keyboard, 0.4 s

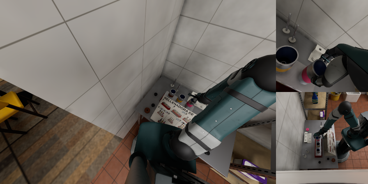R 478 725 335, -8 100 -5, 70 9 71, 44, tips 16 17 124, 24 77 126, 6 76 125. Base. Camera 931, 0 86 51, 100 0 0

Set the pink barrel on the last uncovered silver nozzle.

> a4 f2 s4 i1 l1 x15
